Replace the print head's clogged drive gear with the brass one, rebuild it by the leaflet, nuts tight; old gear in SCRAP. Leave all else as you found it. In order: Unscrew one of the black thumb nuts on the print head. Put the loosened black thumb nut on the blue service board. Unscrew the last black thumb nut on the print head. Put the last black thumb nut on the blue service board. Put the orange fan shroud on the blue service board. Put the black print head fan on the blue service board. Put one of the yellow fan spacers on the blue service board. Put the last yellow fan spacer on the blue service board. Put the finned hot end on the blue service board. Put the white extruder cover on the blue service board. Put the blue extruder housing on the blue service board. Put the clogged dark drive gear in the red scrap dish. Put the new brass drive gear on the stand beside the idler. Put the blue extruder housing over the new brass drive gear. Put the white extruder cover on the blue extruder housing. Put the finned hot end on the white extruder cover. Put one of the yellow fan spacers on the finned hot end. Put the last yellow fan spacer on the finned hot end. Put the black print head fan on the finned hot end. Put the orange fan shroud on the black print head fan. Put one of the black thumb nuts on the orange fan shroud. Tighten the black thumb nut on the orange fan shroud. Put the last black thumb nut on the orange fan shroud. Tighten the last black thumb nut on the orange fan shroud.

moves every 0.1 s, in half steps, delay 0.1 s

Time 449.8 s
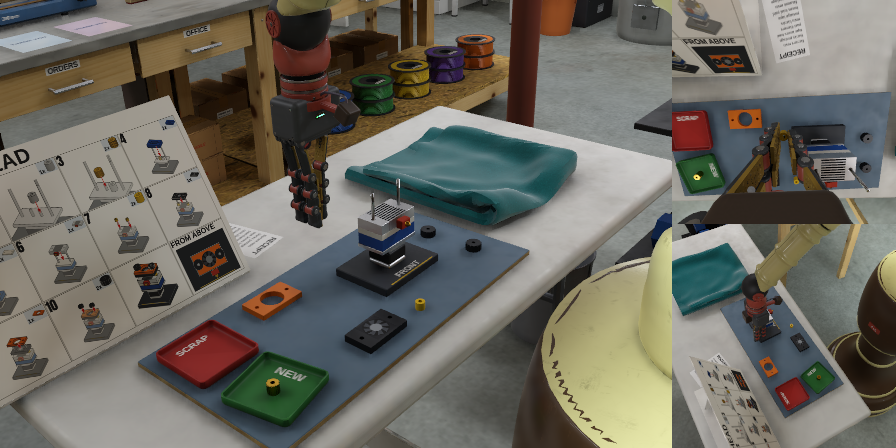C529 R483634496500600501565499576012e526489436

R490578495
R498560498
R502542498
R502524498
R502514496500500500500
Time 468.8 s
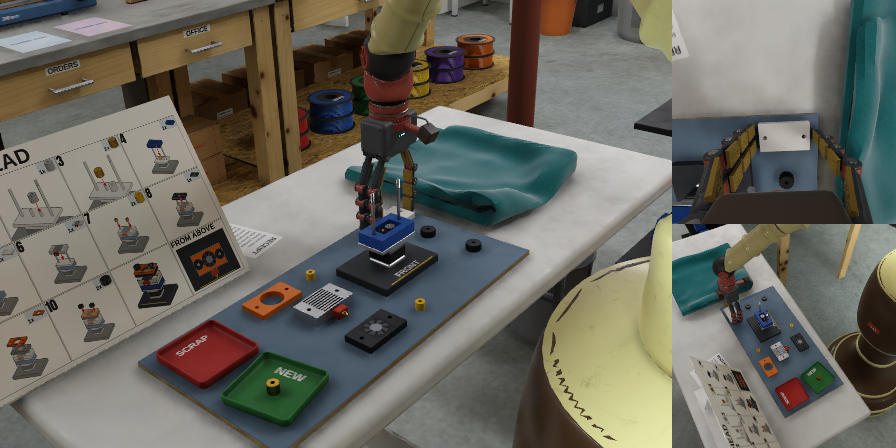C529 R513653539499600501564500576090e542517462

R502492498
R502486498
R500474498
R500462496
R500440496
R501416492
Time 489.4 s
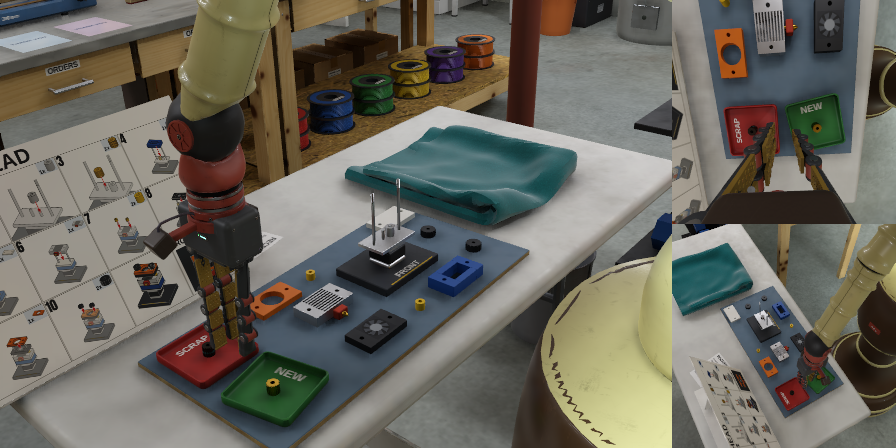C529 R466642436499600501575501434027e512483406

R555512459
R534516476
R517512487
hold
hold
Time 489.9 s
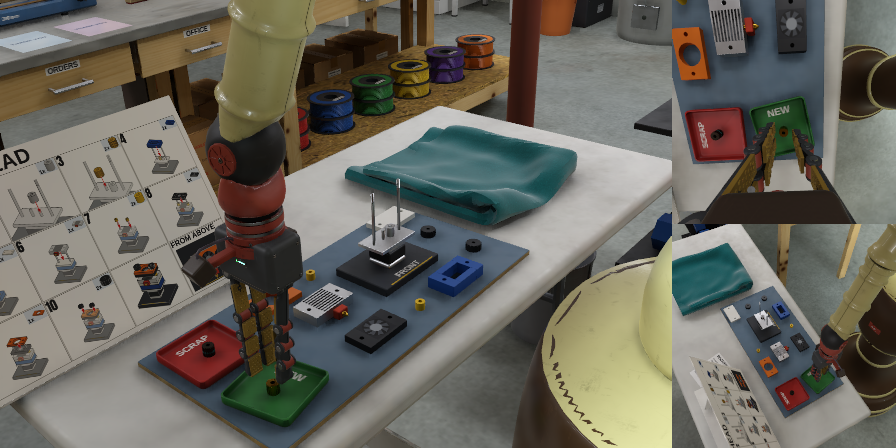C529 R473645430500600501576501434027e514482405

R504496500
hold
hold
hold
R500504502
R498514500
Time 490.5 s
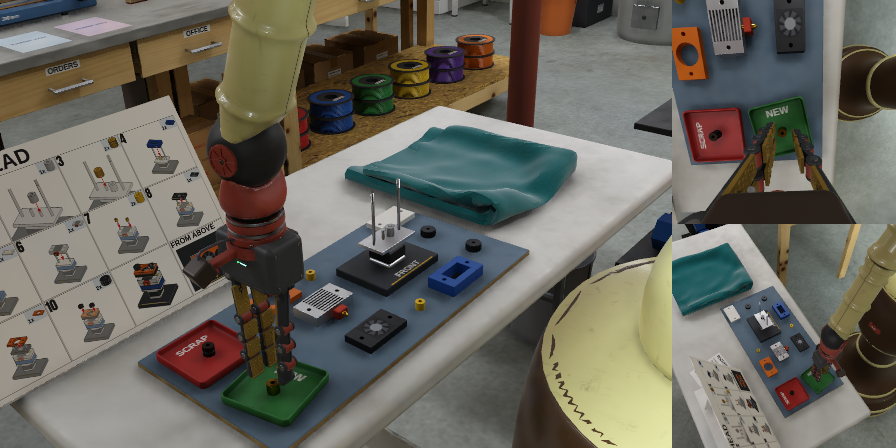C529 R473646430500600501576501434027e513482405

R500522500
R500522500
R502516500
R502508500
hold
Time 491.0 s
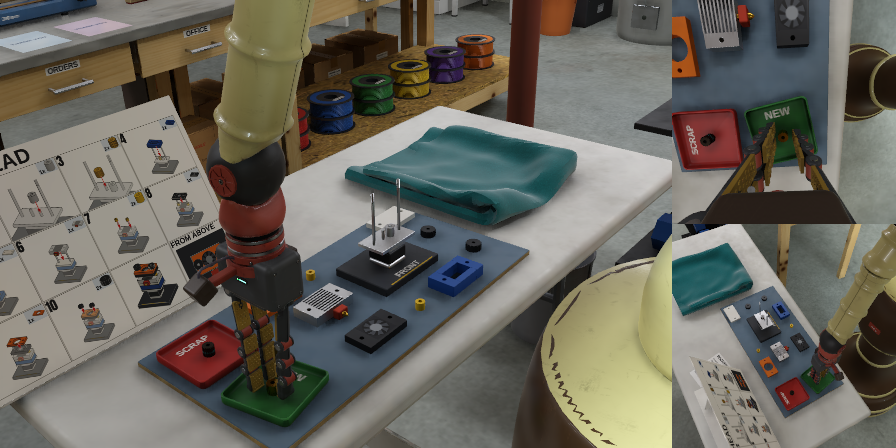C529 R473651430500600501576500434027e511487406

R502498500
hold
hold
R502496502500500500483
hold
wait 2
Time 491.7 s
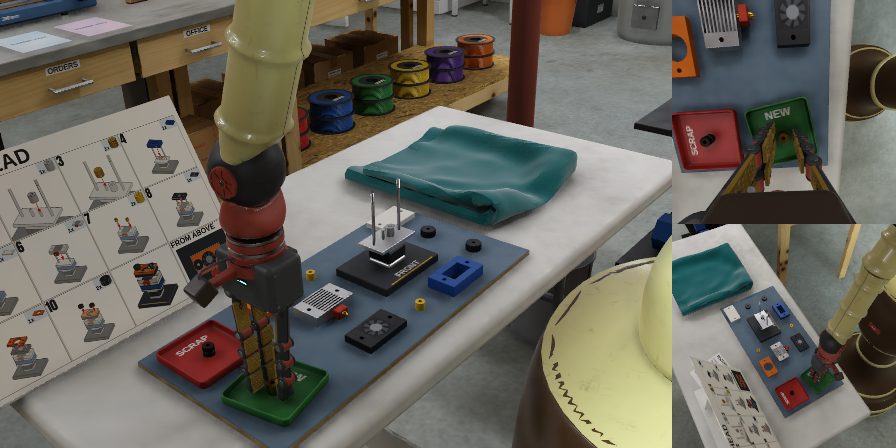C529 R473651430500600501576500434027e511487406

hold
hold
hold
hold
hold
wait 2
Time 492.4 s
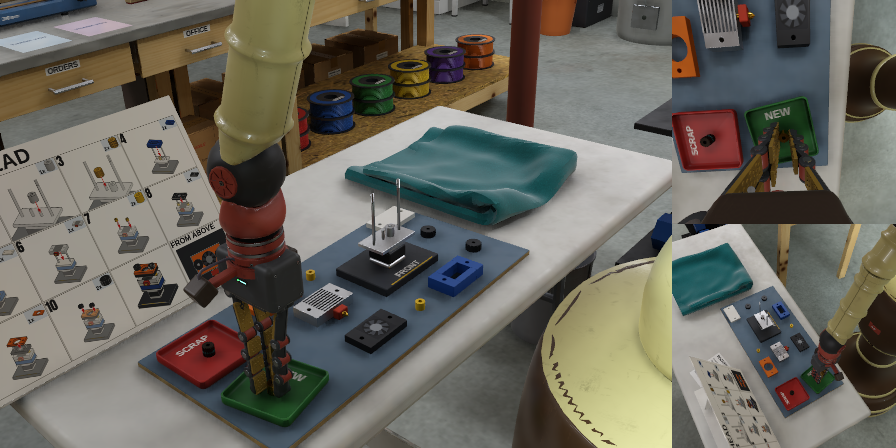C529 R473651430500600501576500434014e511487406

R502498500500500502495
R502494500
R504478500
R504458502
R511434515
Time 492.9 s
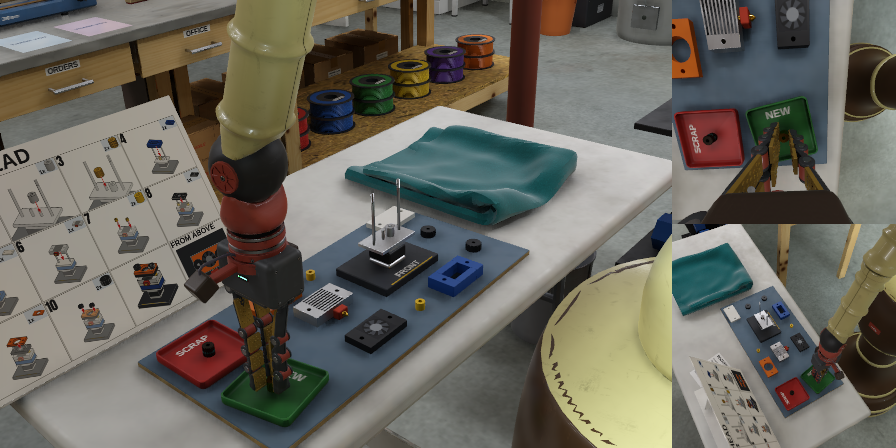C529 R473647430499600501576501434014e513484405

R520420531
R533418556
R541428575
R547438587
R548448591
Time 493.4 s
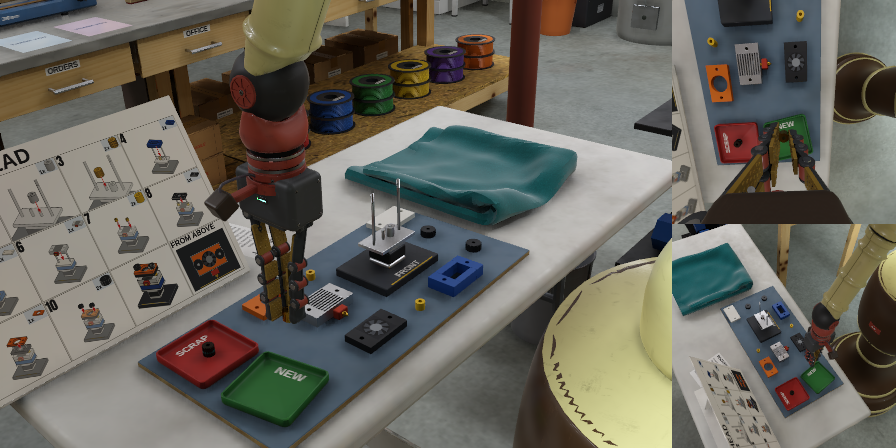C529 R481629445499600500575501434014e527472408

R550454595500500498500
R552460597
R552464599
R554468600
R554470600
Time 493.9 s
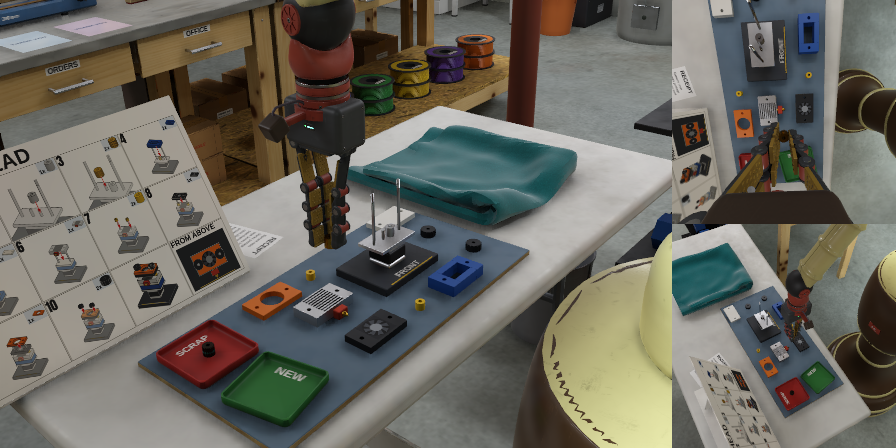C529 R494619470499600500575501434014e537469417

R554474600
R550480595
R546484589
R539492575
R532496558
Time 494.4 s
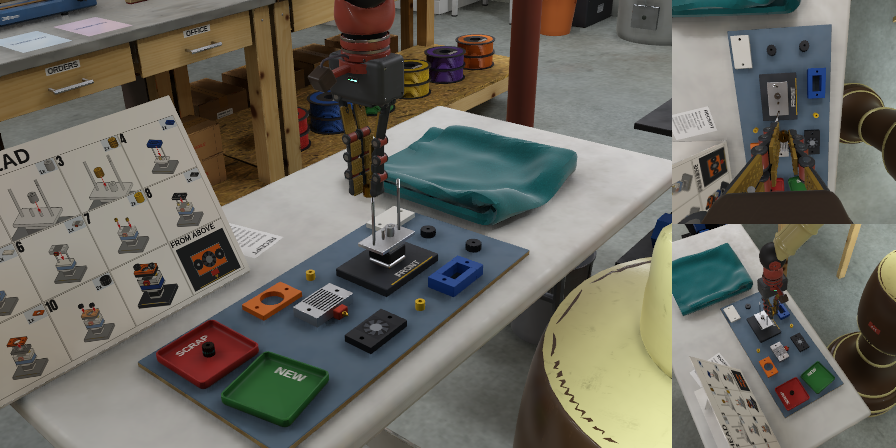C529 R507615494499600500575500434014e543472427

R522502537
R513504519
R504502506
hold
hold
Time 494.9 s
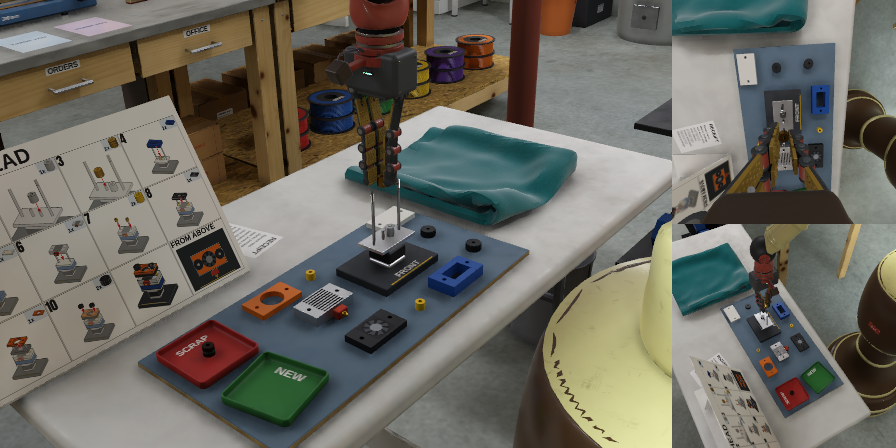C529 R510616500500600500575500434014e544474431

hold
hold
hold
R500496494
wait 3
R500514498500496500500
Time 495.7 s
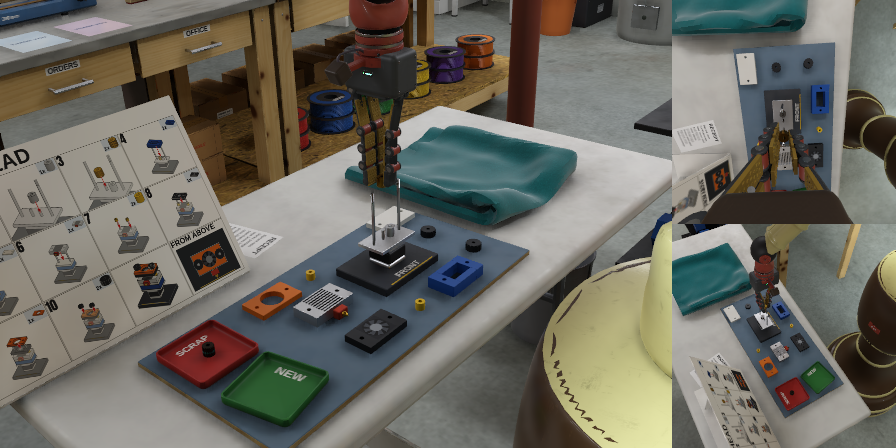C529 R510616499500600500575501434014e544474431

R500534498500490500500
R500556498500486500500
R500562498502486502500
R500560496502490502500
R500544498
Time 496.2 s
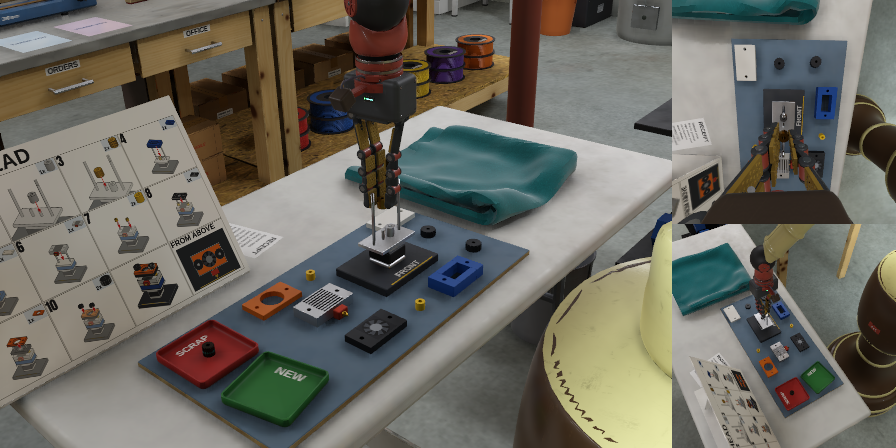C529 R509628500499600500581500442014e542482436

R500526498
R500512498
R500506496
R502504496
R502504498
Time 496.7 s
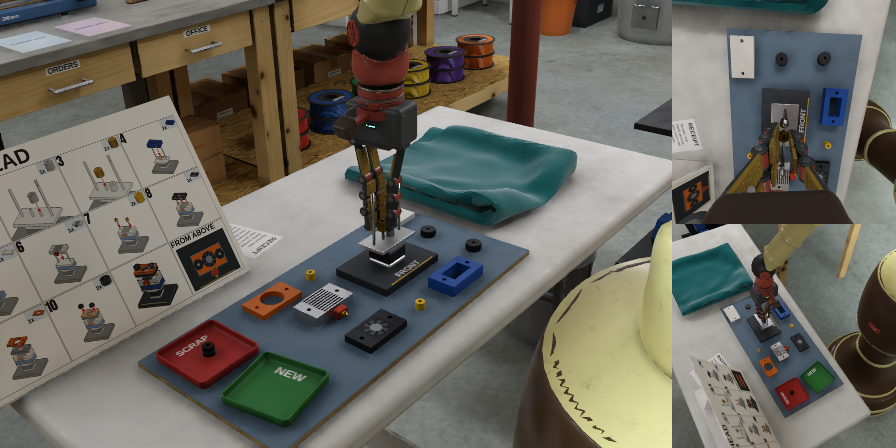C529 R509634500499600501582501443014e541485438

R500504498
hold
hold
hold
R502504498
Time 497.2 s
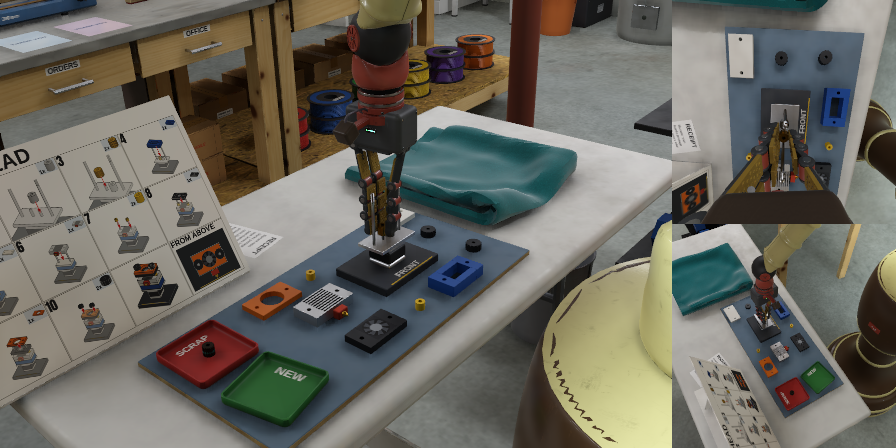C529 R509636500499600501582501443014e540486439

R502512498
R500512498
R500508498
hold
hold
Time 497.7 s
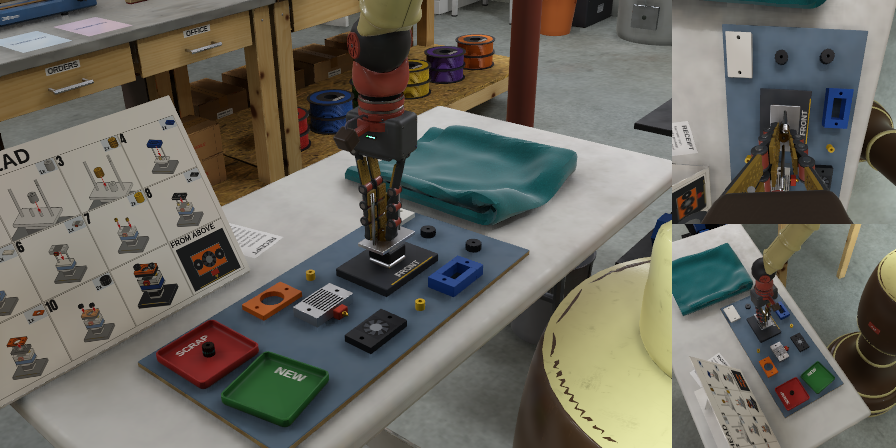C529 R509638500499600501582501443014e540487440

R500496498
hold
hold
hold
R500496498500500500513
hold
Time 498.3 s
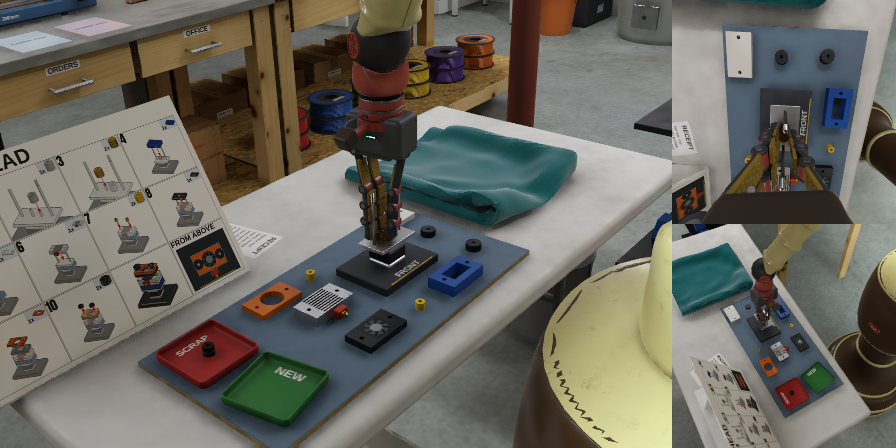C529 R509638500499600500582501443014e540487440

hold
hold
hold
hold
hold
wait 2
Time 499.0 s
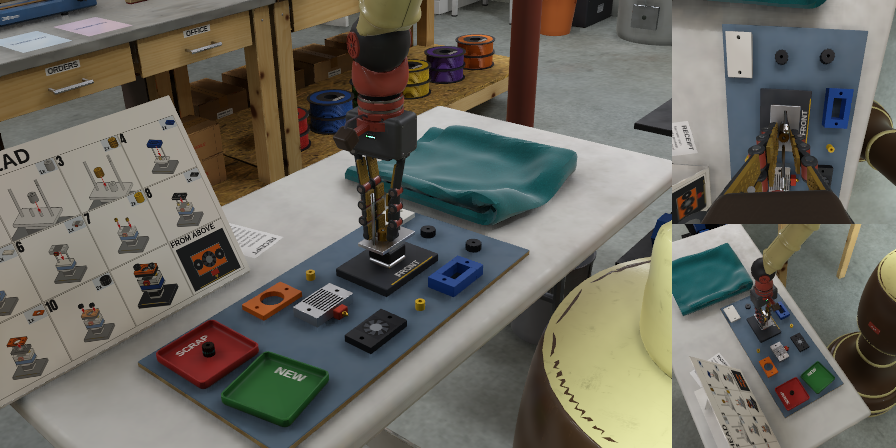C529 R509638500499600500582501443026e540487440

hold
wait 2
R502486496500500500540
R502472496500500500540
R500444496502500500540
R500422496500500500540
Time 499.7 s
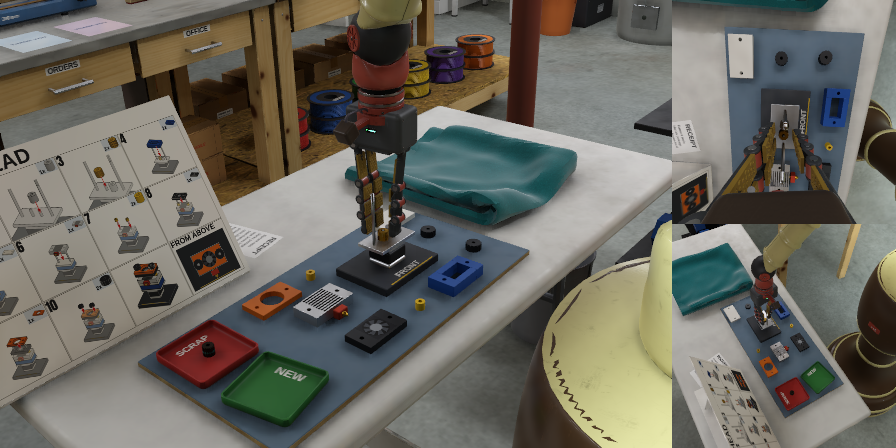C529 R509633500499600501582501443027e541484437

R500404498500500500540
R506402496500494500540
R527410490500462498540
R549428481500428498540
R568466474498404500540
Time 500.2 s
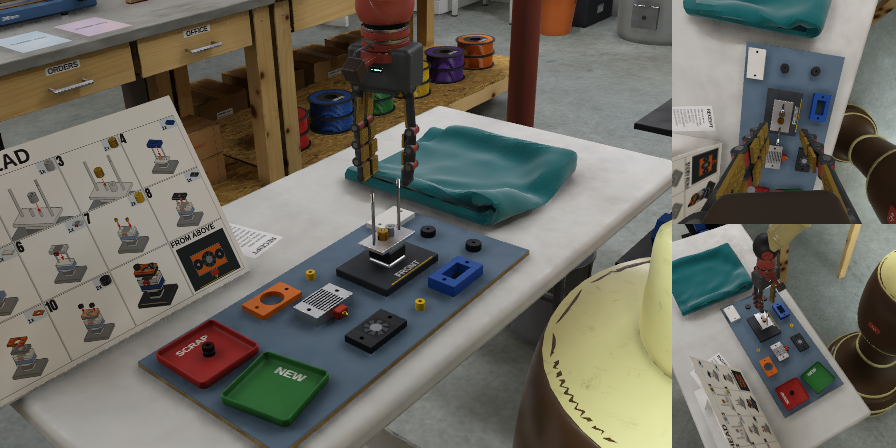C529 R514611498499600501594501465059e548470427

R576504473498396500500
R572538474500392498500
R560558478502392498500
R547576479502396498500
R539588484500408498500
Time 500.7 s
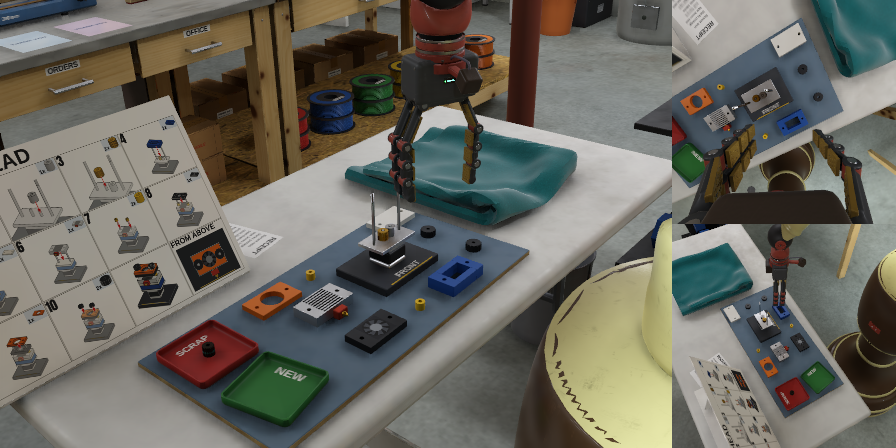C529 R531621492499600501582500557090e554471428

R529592486500442500500
R519588491502478500500
R510572495502496500500
R506556494
R502536496
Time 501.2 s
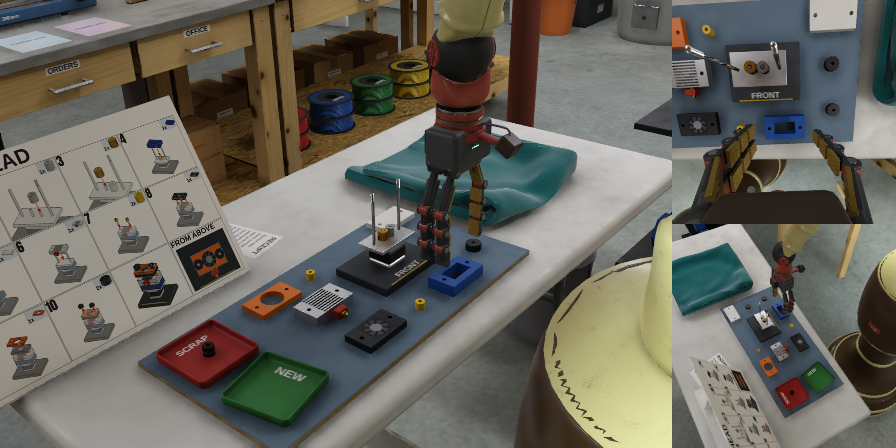C529 R536643491499600500565501576090e553484439

R500522496
R500508498
hold
hold
hold
R500506498
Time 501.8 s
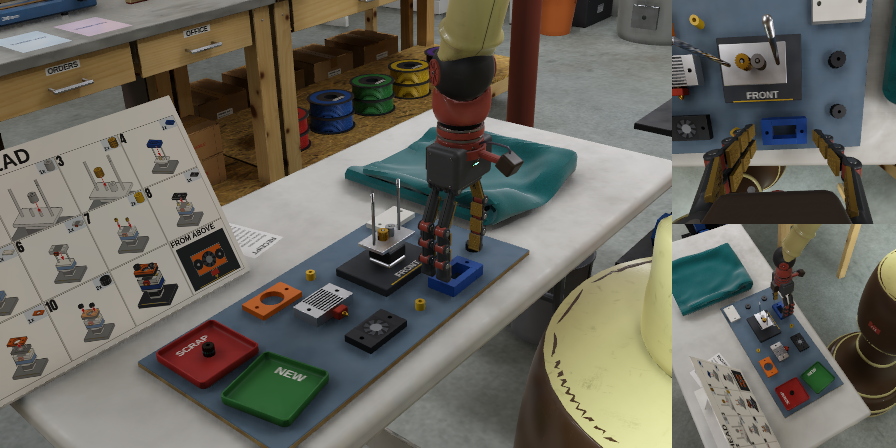C529 R536646490499600500565500576090e553486440

R500516498
R500524498
R500522498
R500518498
R500508498
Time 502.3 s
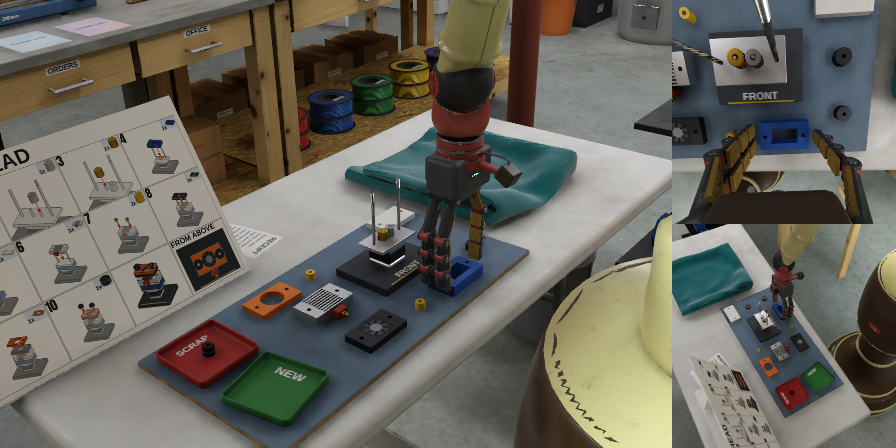C529 R536652490499600500565501576090e552490443

R500502498
hold
hold
hold
R500496498500500500482
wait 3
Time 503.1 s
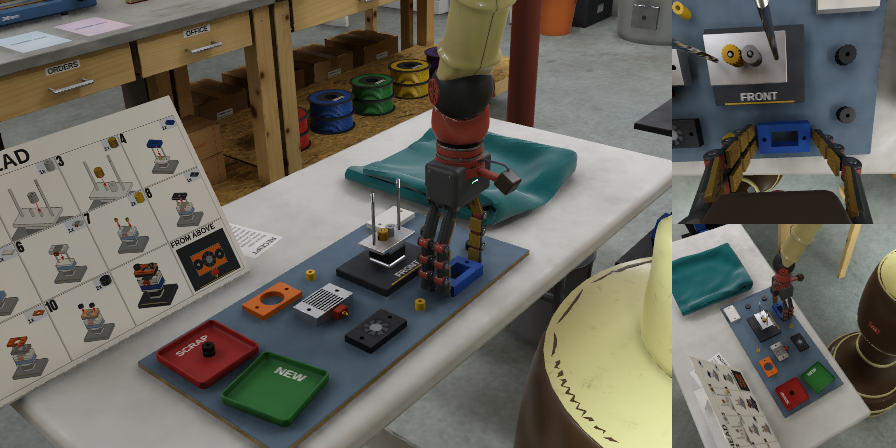C529 R535653491499600500565500576090e551491443

hold
hold
hold
hold
R502496498502500500493
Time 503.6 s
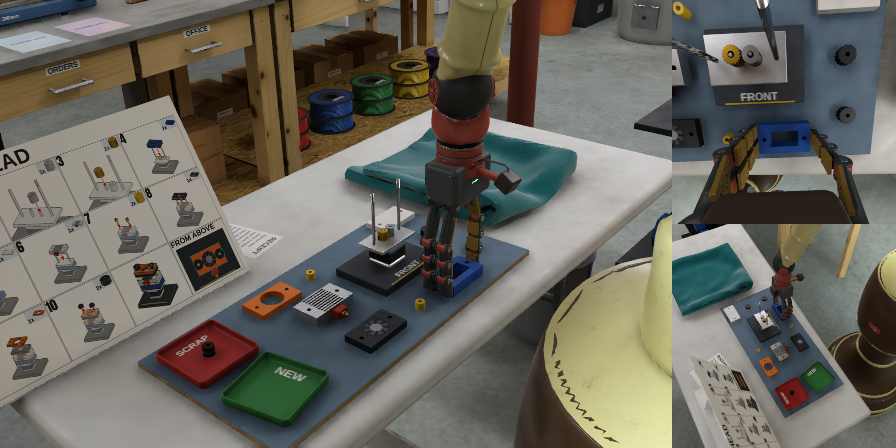C529 R535653491499600500565500576077e552491443

R502496498502500500504
R502494498
R500488498500500498500
R500478498
R500466498
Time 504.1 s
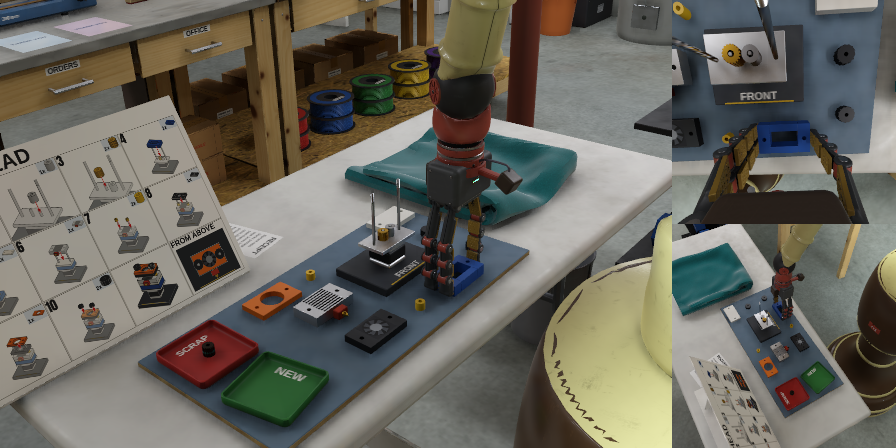C529 R536652491500600501565500576077e552489442

R498446498
R496422498
R488404503
R480396507
R463400514498502500500
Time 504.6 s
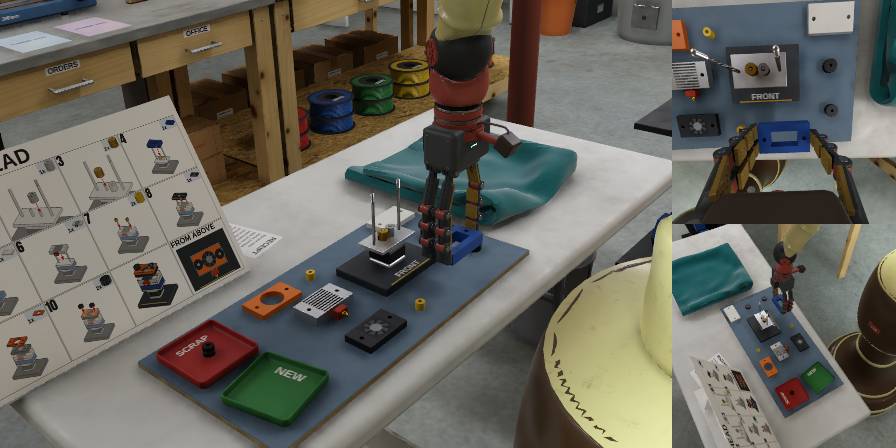C529 R534634491500600501565499576077e553477433

R449408521
R434424526
R426442529
R430466528
R440486524
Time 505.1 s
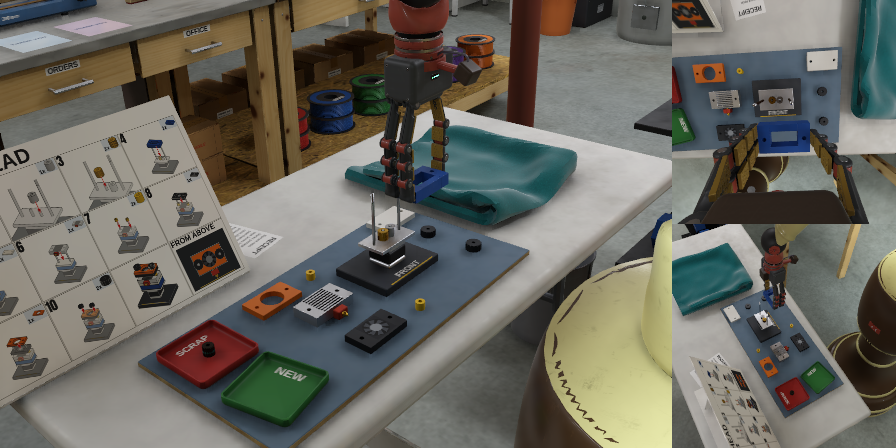C529 R519615498500600500566499575077e548472429

R459502515
R476508506
R492506501
hold
hold
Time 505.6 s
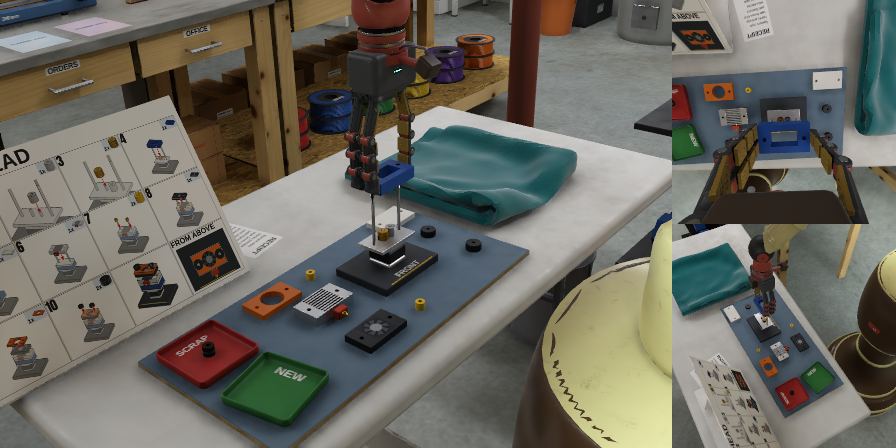C529 R511616501500600500566500575077e545475432

R500496496
hold
R500500498
R500502498
R500504498
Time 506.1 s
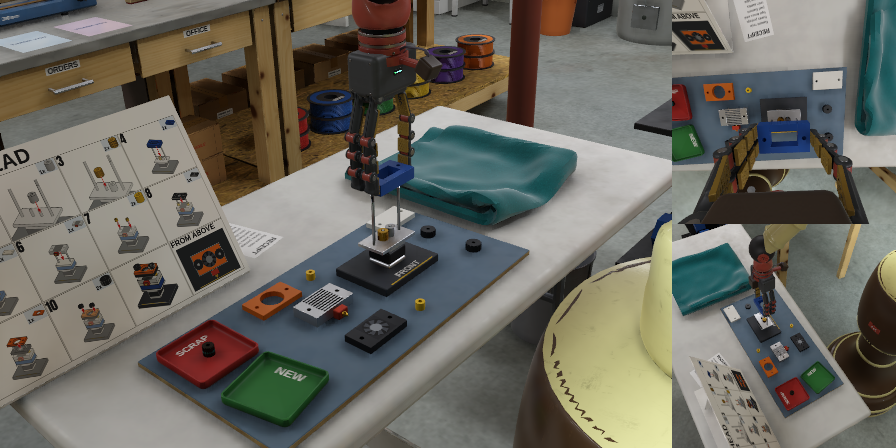C529 R511616501500600500566500575077e545475432

R498502498
R500502498
R500504498
hold
R500500496
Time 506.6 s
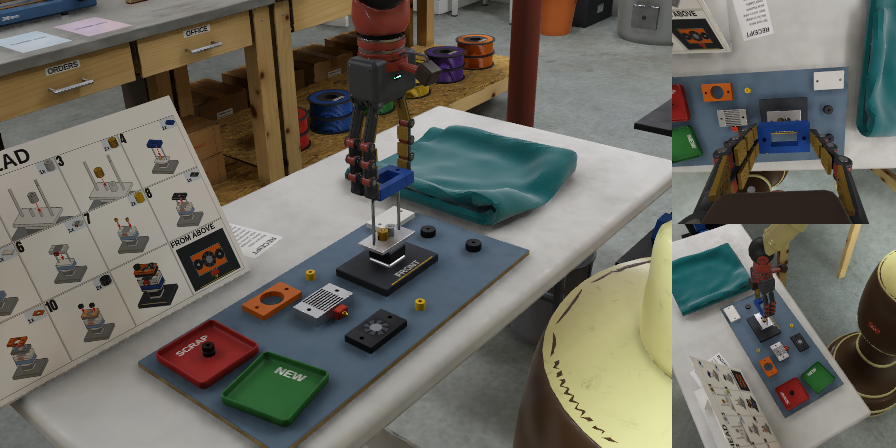C529 R511618501500600500566500575077e544477433

hold
hold
hold
R500508498
R500524498
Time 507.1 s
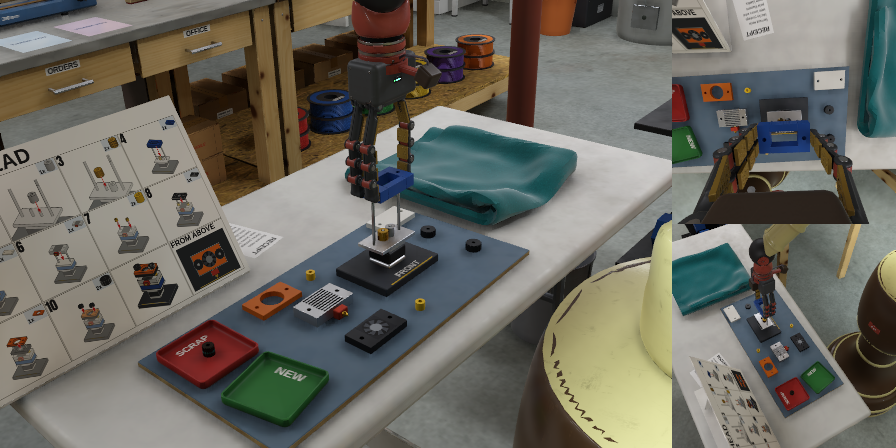C529 R510619501500600501566500575077e544477433

R500540498
R500548498
R502554498
R502554498
R500546498
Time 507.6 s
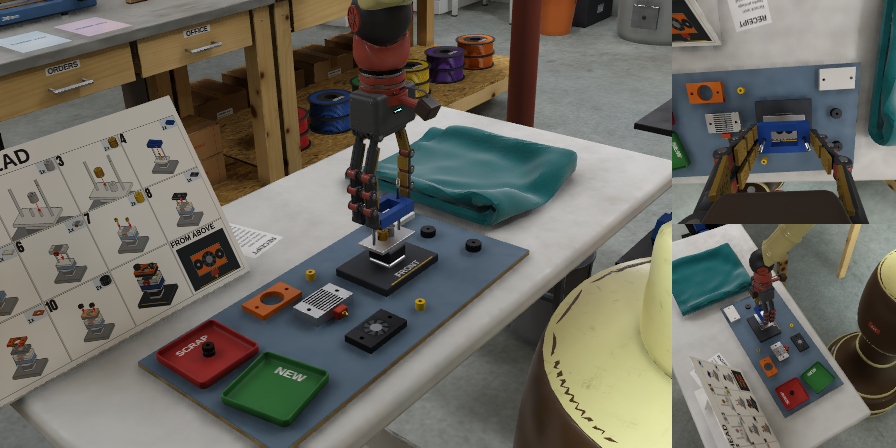C529 R510633501500600500566500575077e541485439

R500536496
R500520496
R500510498
R500502498
hold
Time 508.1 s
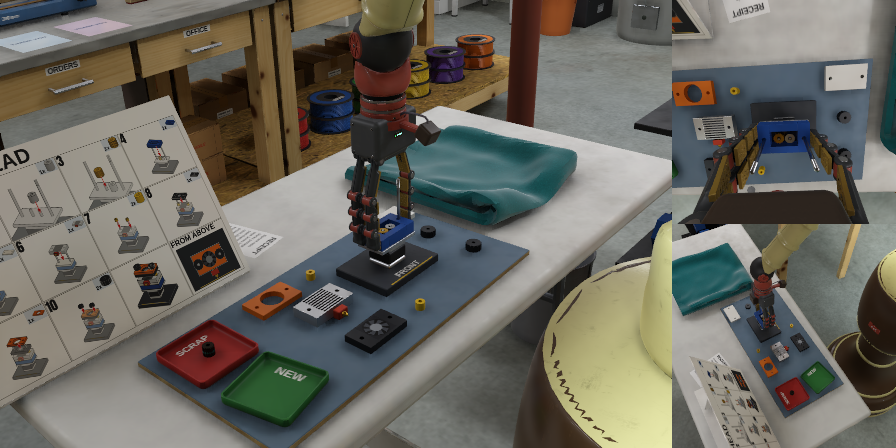C529 R510639501499600500565500576077e540488441

hold
R500496498500500500500
hold
hold
hold
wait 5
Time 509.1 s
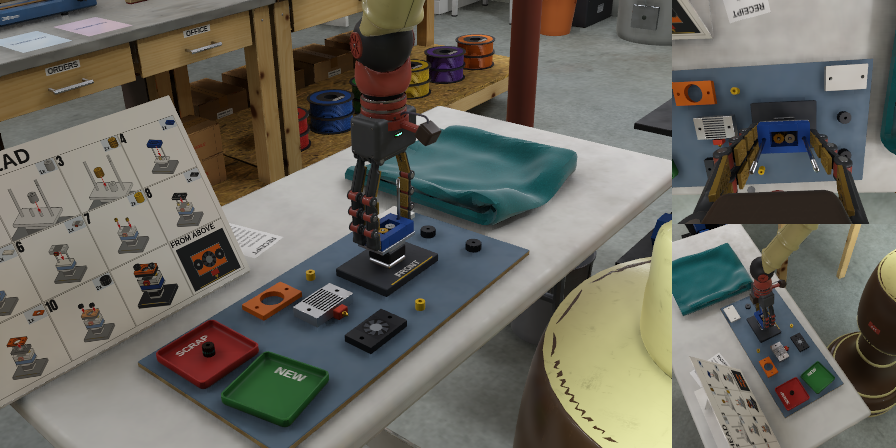C529 R510639501499600500565500576077e540488441

hold
hold
hold
R500496498500500500513
hold
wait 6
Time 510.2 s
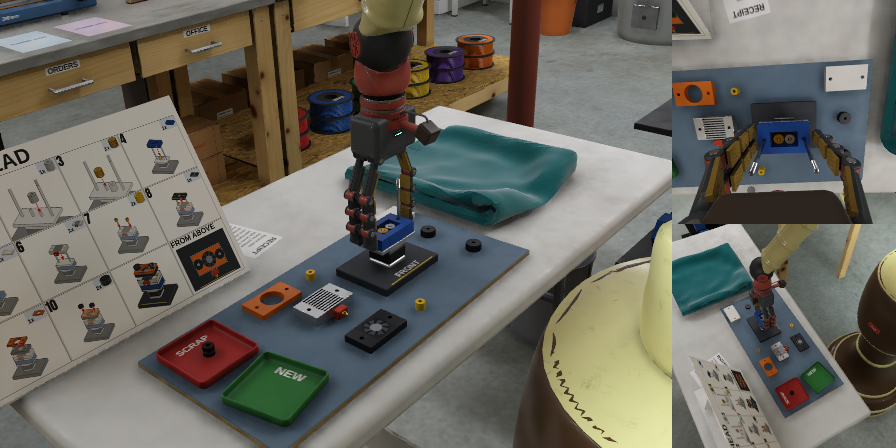C529 R510639501499600500565500576090e540488441

hold
R502488496
R502474496502502500500
R500446498
R500420496
R500402498
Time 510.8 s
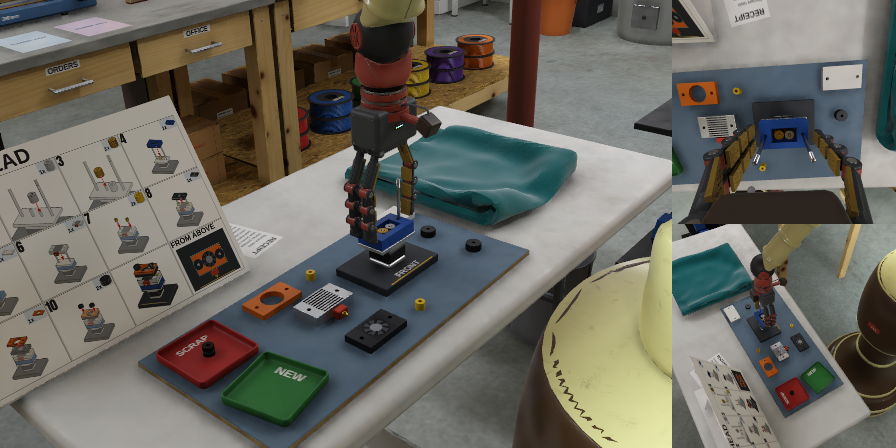C529 R510632501499600501566500575090e542482436

R502400500
R504424532
R506456566
R506492593
R506514599
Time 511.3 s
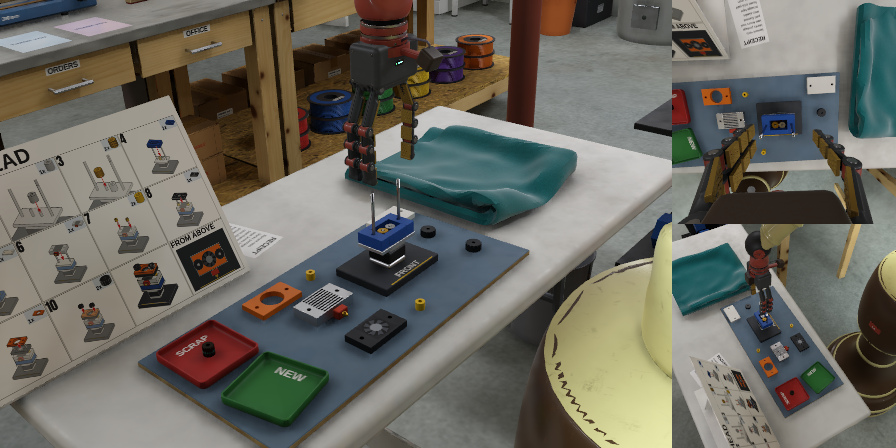C529 R511613510499600501566500575090e545479437

R508532593500498500500
R509544583
R508560571
R506574559
R503580544
